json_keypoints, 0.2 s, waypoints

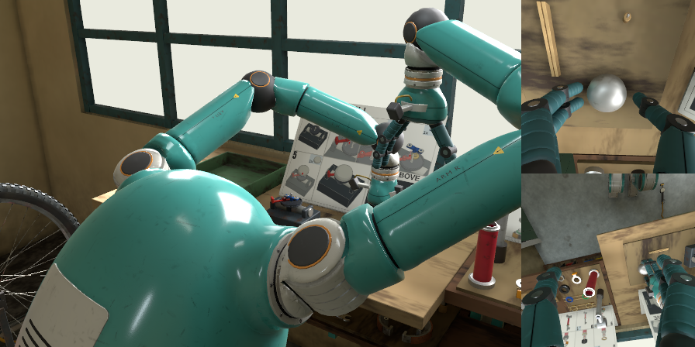R 405 -172 282, 0 0 -100, 0 100 0, 126, tips 0 -75 146, 12 74 147, -12 74 147. L 549 -12 36, 0 0 -100, 99 17 0, 68, tips 0 43 146, 12 -42 147, -12 -42 147. Base. Camera -365 -621 603, 63 70 -35, 74 -68 -3
{"right": {"points": [404.6, -172.3, 401.6, 404.5, -245.3, 281.6, 404.7, -99.2, 281.7], "thumb": [0.0, -74.9, 145.6], "index": [11.5, 73.6, 146.7], "middle": [-11.5, 73.6, 146.7]}, "left": {"points": [549.7, -12.7, 156.1, 592.6, -5.2, 35.9, 505.9, -19.7, 36.2], "thumb": [0.0, 43.0, 145.6], "index": [11.5, -42.1, 146.8], "middle": [-11.5, -41.9, 146.5]}, "base": [0.0, 0.0, 0.000]}

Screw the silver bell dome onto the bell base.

{"right": {"points": [404.5, -172.2, 401.7, 404.4, -245.3, 281.7, 404.6, -99.2, 281.7]}, "left": {"points": [548.6, -12.6, 148.1, 591.9, -4.9, 28.0, 504.6, -19.9, 28.2], "thumb": [0.0, 43.5, 145.5], "index": [11.5, -42.4, 146.8], "middle": [-11.5, -42.3, 146.6]}, "base": [0.2, -0.2, 0.000]}
